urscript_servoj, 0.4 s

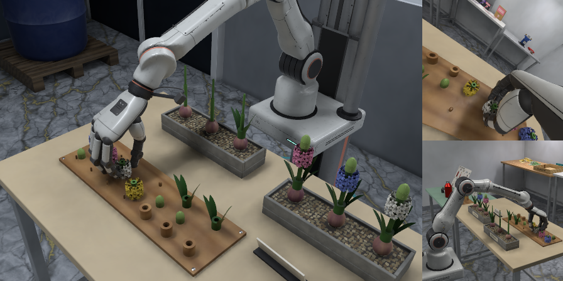R joints 1 26 87 -9 35 -9, 776 13 43, -1 0 -100, 100 -1 -1, 35, tips 22 38 176, 30 94 177, 5 94 178, -18 89 173, -39 91 155. Torso joints 339. Base. Camera 1207 818 764, -55 -60 -58, -75 66 3
servoj([0.0111, 0.4513, 1.5235, -0.1585, 0.6093, -0.1582])
rq_move(190)
set_thumb([0.022, 0.038, 0.176])
set_index([0.030, 0.094, 0.177])
set_middle([0.005, 0.094, 0.178])
set_ring([-0.018, 0.089, 0.173])
set_little([-0.039, 0.091, 0.155])
set_torso([0.339])
set_base([0.000, 0.000, 0.0000])

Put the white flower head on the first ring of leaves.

servoj([0.0113, 0.4408, 1.5103, -0.1655, 0.6367, -0.1660])
rq_move(221)
set_thumb([0.022, 0.044, 0.175])
set_index([0.030, 0.091, 0.177])
set_middle([0.005, 0.090, 0.177])
set_ring([-0.018, 0.088, 0.173])
set_base([0.000, 0.000, 0.0001])
